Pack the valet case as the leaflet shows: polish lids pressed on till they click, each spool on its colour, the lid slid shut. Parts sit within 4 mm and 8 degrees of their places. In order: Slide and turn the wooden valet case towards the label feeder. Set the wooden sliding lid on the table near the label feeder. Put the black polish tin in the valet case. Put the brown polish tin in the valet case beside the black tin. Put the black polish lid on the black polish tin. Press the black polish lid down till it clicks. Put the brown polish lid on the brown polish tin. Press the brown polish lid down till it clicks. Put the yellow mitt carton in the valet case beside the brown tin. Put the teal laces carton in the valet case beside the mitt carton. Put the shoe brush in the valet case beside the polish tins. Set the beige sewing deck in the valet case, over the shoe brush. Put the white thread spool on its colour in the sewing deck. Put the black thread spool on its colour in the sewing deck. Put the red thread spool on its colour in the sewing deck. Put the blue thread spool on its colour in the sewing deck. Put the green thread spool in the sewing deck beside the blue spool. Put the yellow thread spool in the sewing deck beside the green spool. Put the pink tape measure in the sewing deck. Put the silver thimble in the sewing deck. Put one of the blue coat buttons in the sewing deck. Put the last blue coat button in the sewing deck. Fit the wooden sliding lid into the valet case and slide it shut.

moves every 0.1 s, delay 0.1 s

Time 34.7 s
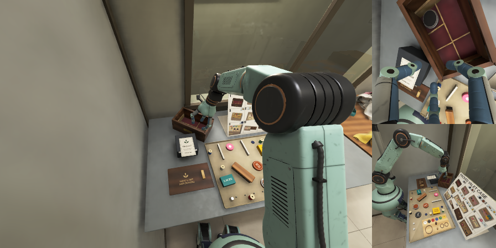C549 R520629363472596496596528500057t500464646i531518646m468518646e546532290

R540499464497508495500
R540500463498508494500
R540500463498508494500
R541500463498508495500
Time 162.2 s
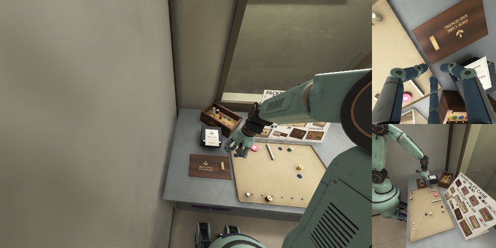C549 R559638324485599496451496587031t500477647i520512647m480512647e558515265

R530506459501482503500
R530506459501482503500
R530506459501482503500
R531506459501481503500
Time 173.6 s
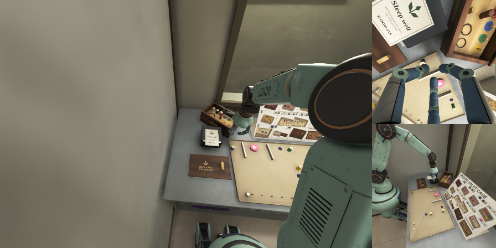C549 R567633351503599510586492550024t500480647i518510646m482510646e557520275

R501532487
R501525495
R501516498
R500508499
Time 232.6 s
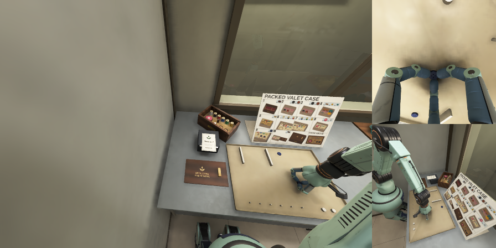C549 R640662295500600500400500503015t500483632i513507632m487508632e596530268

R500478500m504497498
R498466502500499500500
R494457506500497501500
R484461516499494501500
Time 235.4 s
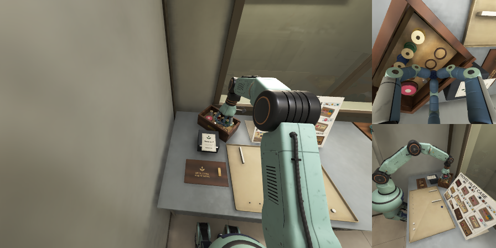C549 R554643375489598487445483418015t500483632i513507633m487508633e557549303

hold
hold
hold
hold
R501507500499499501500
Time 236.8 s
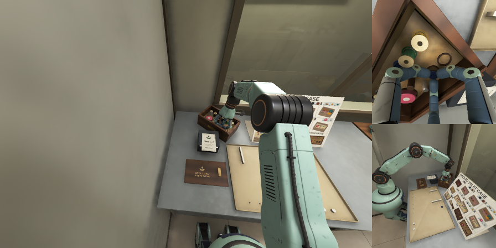C549 R555649376486598485447480417015t500483633i513507633m487507633e558554305

Rt500495500i504503500m496503500
Rt500496500
hold
hold
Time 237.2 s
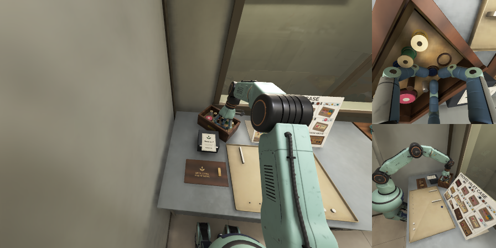C549 R555649376486598485447480417022t500479633i515509632m484509633e558554305

R500500500t500499500
R501493500500499500500
R501481501t500499500
R508476496500501500500t500501500i501500500
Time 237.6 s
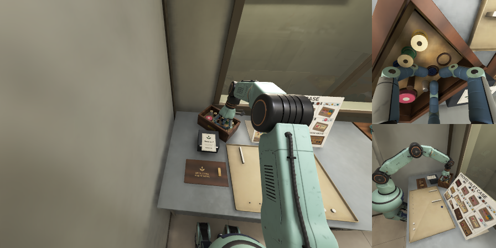C549 R555648376486598485448480417025t500478632i517510633m483510633e558553305

R519480485500504499500
R529489476501507497500
R536497471501509497500
R539501469501510497500
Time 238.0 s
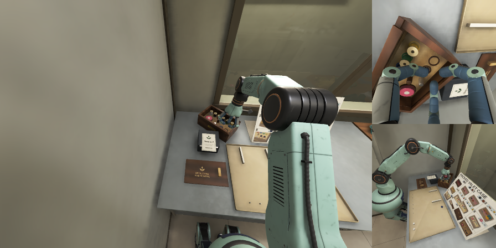C549 R563640370487598487443482420025t500479632i517510633m483510633e561544299

R541503469501510496500
R541503471501510496500
R542502472501510496500
R544502473501509496500
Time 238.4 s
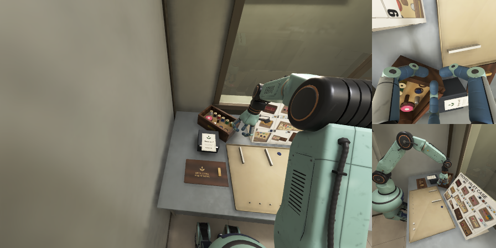C549 R581641357490599491430487430025t500479632i517510633m483510633e568535290

R545503474501510496500
R546503476501510497500
R546503479501510497500
R548503482502510496500
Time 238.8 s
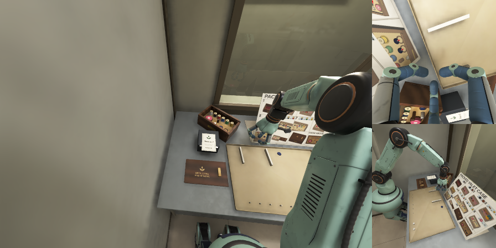C549 R601642346493600494420491441025t500479632i517510633m483510633e575531284

R548502485502509496500
R548504487502509497500
R547508487502510497500
R540516489501508497500
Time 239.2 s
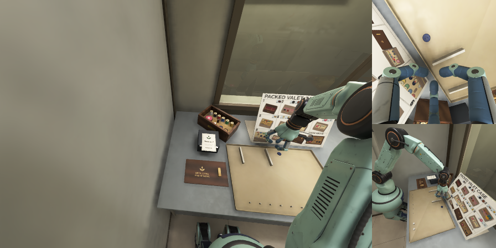C549 R622643339497600498412497453025t500479632i517510633m483510633e583532281

R526523493501505498500
R514525496
R505519499500501499500
R501511500
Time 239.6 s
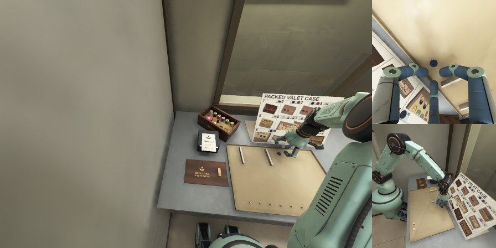C549 R635652335499600500408499461025t500479632i517510633m483510633e591537282

R500505500
hold
hold
hold
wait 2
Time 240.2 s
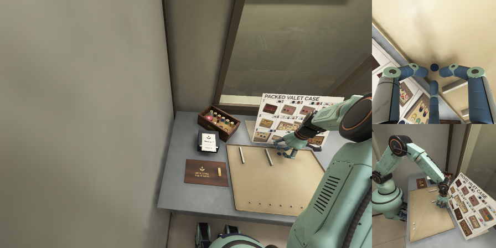C549 R635655335500600500408500461025t500479632i517510633m483510633e592539283

hold
R499510500t500498500i503502500m498501500
R498519499
R499519499t500498500m498501500
R500514500
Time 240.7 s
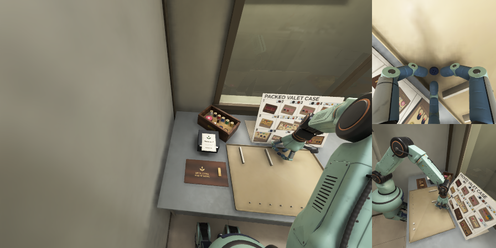C549 R635660335500600500408500461029t500478632i520511633m481511633e592541285

R500507500
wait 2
R500501500
hold
R500500500
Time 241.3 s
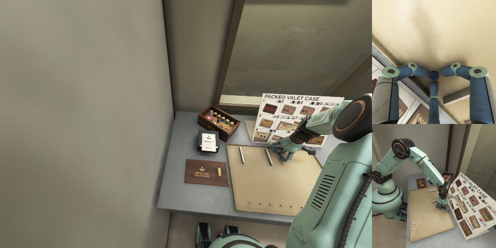C549 R635663335500600500408500461030t500477632i520512633m481511633e593542286

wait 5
Rt500503500i498499500m502499500
Rt500506500i496498500m504498500
hold
Rt500504500i496497500m504497500
Rt500503500i496497500m504497500
Rt500503500i496497500m504497500
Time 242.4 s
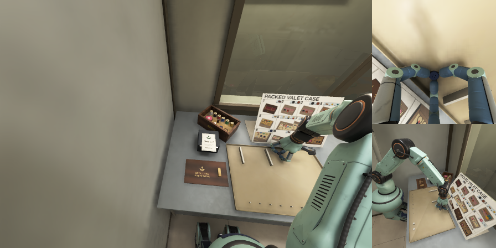C549 R635663335500600500408500461020t500483632i517510633m484509633e593542286

Rt500503500i496498500m505498500
Rt500500499i498499498m502499498
Rt500502498i495498496m505498496
R500498500
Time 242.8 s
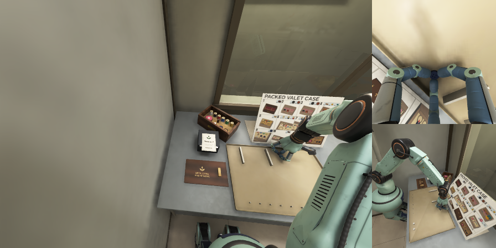C549 R635663335500600500408500461016t500484633i514508633m487508633e593542286

R500494500i496498498m503498498
R500486500i497498498
R500479500
R497468502t500502498
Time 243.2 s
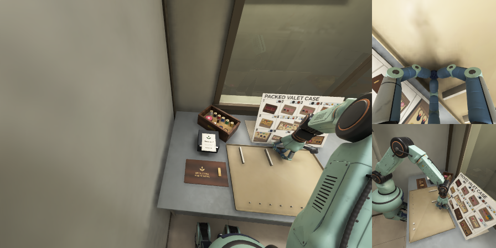C549 R635658335500600500408500461015t500484632i514508632m487507632e592541285

R493458504499499499500
R481460509497497498500
R466470516495496497500
R457484521494494496500
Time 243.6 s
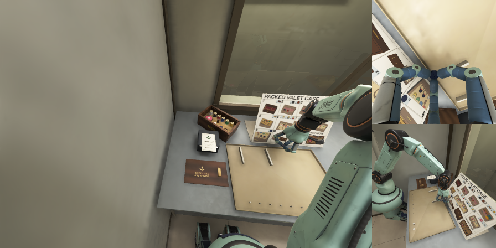C549 R629642338502600497409501459015t500484632i514508632m487507632e586533281

R453494524494493496500
R451499524493493496500
R451500524493493496500
R452501524493493496500
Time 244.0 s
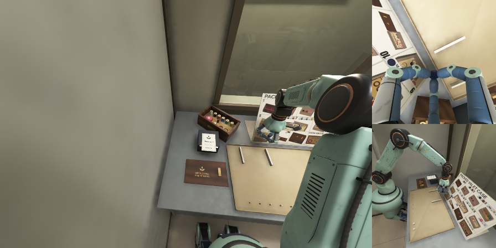C549 R608639348510599488414503449015t500484632i514508632m487507632e575532285

R452501524493494496500
R451501524493494497500
R451500524493493497500
R452500524493493497500
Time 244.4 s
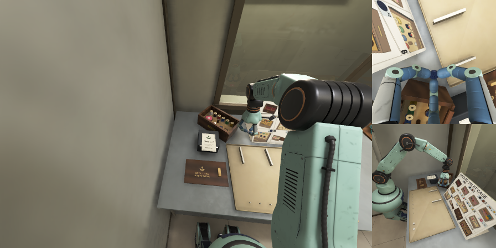C549 R586639358518596479419502441015t500484632i514508632m487507632e564538294

R452501523492494497500
R457502521493494497500
R463504519494495498500
R475508512496497499500
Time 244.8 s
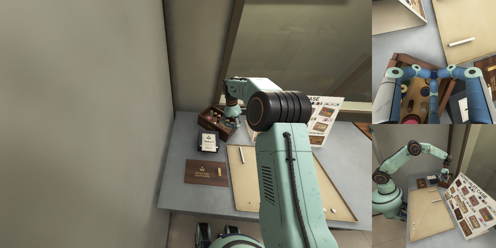C549 R567639368525592471425499433015t500484632i514508632m487507632e553550303

R487511506
R496508502500499500500m503497498
R499504501
hold
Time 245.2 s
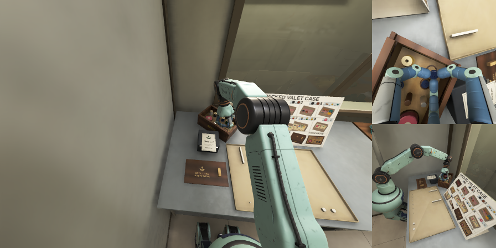C549 R561643370527591469427498432015t500484632i514508632m487507632e549558308

hold
hold
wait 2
R500508499
R500516499i498498499
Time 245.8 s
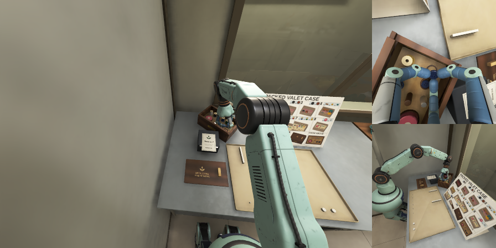C549 R561643371527591470427498432015t500484632i514508632m487507632e549558308

R500515499499500501500
R500511500
R500506500
hold
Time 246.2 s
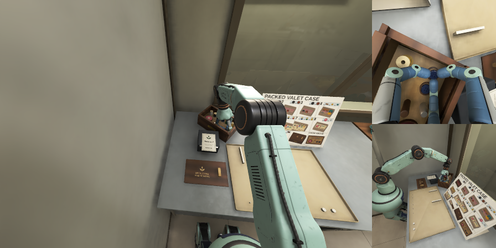C549 R561649370526591468427497432015t500484632i514507632m487507632e549561309

hold
Rt500502499i499499499m501499499
Rt500501500i500501500m500501500
Rt500498500i502501500m498501500
Rt500496500i503502500m497502500
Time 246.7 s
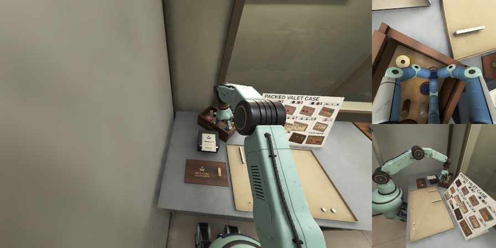C549 R561649370526591468427497432015t500484632i514507632m487507632e549561309

hold
Ri503502501
Ri503502501m497501501
Rt500498500
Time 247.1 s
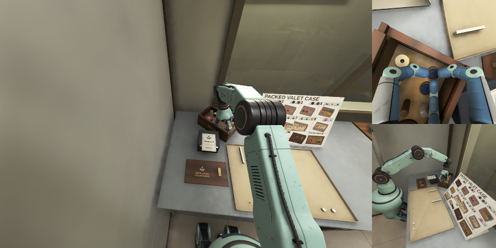C549 R561649370526591469427497432020t500481632i515508631m485508632e549561309

R501496502i503501501m497501501
R500487507
R500475508m499500500
R499465504t500501501m500501500
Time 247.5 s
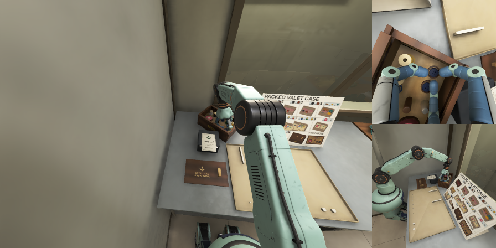C549 R561647372526591469427497432024t500479632i518509632m483509633e549561309

R500463501i500501500
R500468500
R500475500
R500483500
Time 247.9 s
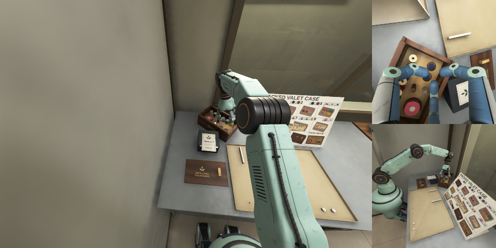C549 R561632373526592469427497432024t500480633i518510632m483510633e549557307

R500491500
R500496500
hold
hold
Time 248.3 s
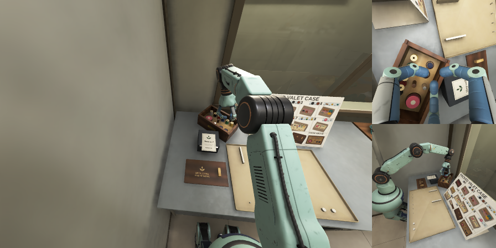C549 R561627373526591469427497432024t500480633i518510632m483510633e549556307

Rm499500500
Rt500493506i506503506m493504506
Rt500479513i522513515m477513515
Rt500453516i538522516m462522516
Rt500451509i545526508m455526508
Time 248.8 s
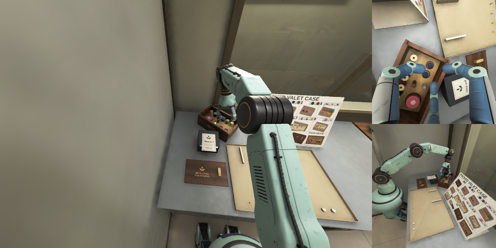C549 R561627373526591469427497432052t500467642i530517643m470517643e549556307

Rt500461501i531518501m469518501
Rt500479497i519511497m481511497
Rt500491498
hold
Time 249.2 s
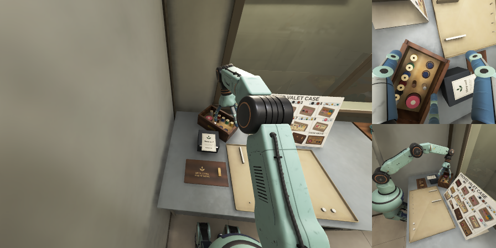C549 R561627373526591469427497432142t500419647i568540647m431540648e549556307

R500499499t500505499i496498499m504498499
R498494494502502500500t500515500i490494500m510494500
R496489489503504500500t500513500
R495490483504506500500t500510499i491495499m509495499
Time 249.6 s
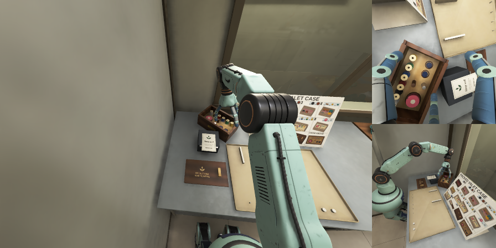C549 R561625371525592470426498433129t500428647i563537647m437537647e549553305

R493495479505507500500t500505499i491495499m509495499
R492500473505509500500t500504500i490495500m509495500
R491503469506511500500t500505500i489494500m510494500
R490504468507511501500t500506500i489494500m510494500
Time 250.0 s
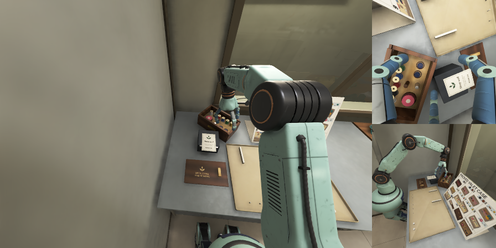C549 R557624361522594474418503443108t500436647i552531646m447531647e549540296

R490504468507511501500t500507500i490494500m510494500
R490504468506512501500t500508500i490494500m510494500
R490504469506512502500t500508500i490494500m510494500
R490505469506511502500t500509500i490494500m510494500
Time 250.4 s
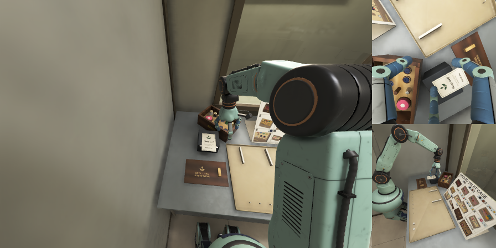C549 R553626347516597481409507459084t500445647i540524647m459524647e549527284

R490505468505511502500t500509500i490494500m511494500
R490504468505512502500t500511500i490494500m511494500
R490504468505512502500t500512500i490494500m511494500
R491505469505511503500t500512500i494497500m506497500
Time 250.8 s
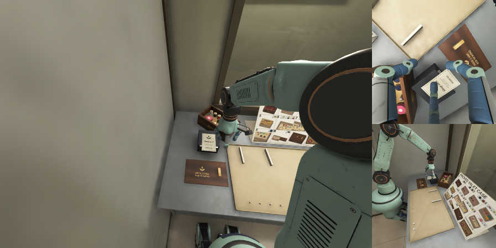C549 R548628333511599488403508476057t500456647i529517647m471517647e549518271

R490507469505511503500t500512500i496497500m505497500
R490509468505512503500t500512500i497498500m503498500
R491512469505511503500t500501500i496498499m504497499
R491517471504511503500t500503498i491495497m509495497
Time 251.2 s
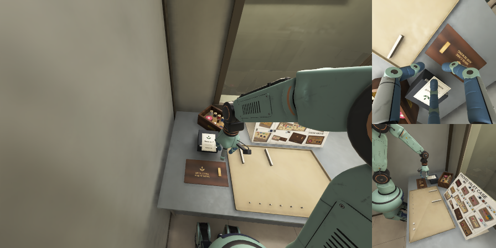C549 R544632319505600495400504494039t500471647i523513647m477513647e550512260

R492522474503510503500t500502499i499499499m502499499
R494524481502507502500t500507499i496498499m504498499
R496525488502504501500t500506499i497498499m503498499
R498523493501503501500t500501501i503502501m497502501
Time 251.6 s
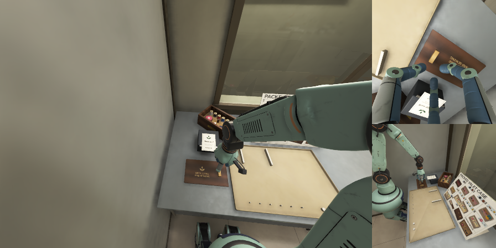C549 R540642309501600499400501507029t500475645i518511645m482510645e550510256

R499520496t500499501i501500501m499501501
R500516498i505503502m495503502
R500512499
R500506499i502501501
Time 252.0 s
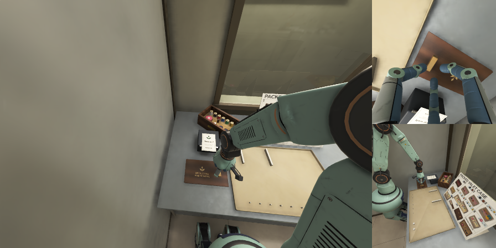C549 R540650307500600500400500508032t500475646i520512646m480512646e549513263

R500502500
R500500500
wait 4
R502509500
R503518500
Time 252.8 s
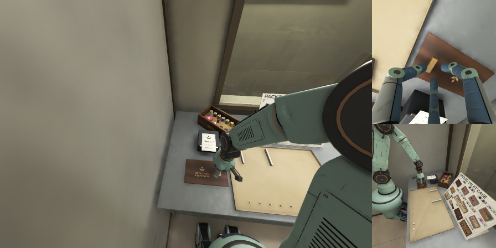C549 R540651307500600500400500508034t500475646i522512647m479512647e549514264

R502518500
R501513500
R501507499
R500502500
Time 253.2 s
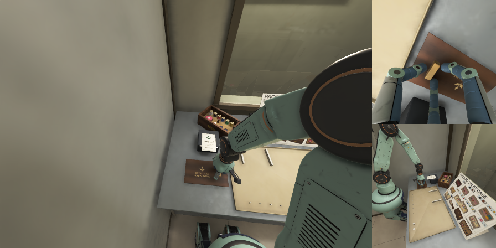C549 R541658307500600499400500508034t500475646i522512647m479513647e548517270

hold
hold
Rt500505501i494497500m505497500
Rt500511501i490495500m509494500
Rt500503500i497498499m503498499
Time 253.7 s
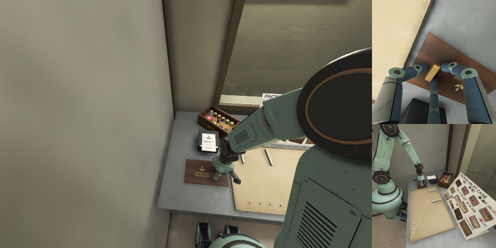C549 R541659307500600500400500508033t500475646i521512647m479512647e548517271

Rt500509496i488493494m513493494
Rt500516491i480488487m520488487
Rt500522488i475485483m526485483
R500497500i482487488m517487488
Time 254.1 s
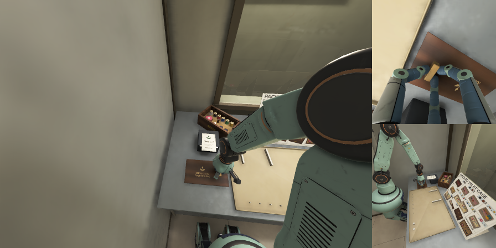C549 R541659307500600500400500508012t500482646i509508643m491508643e548517271

R500485500i488487491m512487491
R500471500t500521489
R503458499t500521488i488486490m511486490
R508451499t500520489i484487487m516487487
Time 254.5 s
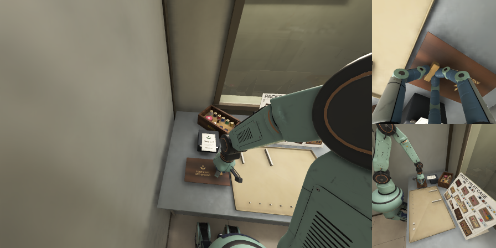C549 R541652307500600500400500508008t500483646i506507643m494507643e549514265

R522457498500502500500
R537470497500503500500
R549483497500504500500
R554495498500505500500
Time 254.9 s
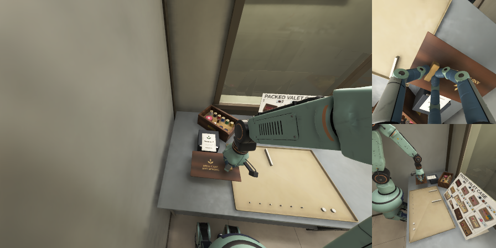C549 R551634306500600501401500511007t500483646i506507643m494507642e552507247

R556499503500507500500
R555500508499510500500
R553501515499513499500
R550501523500515499500
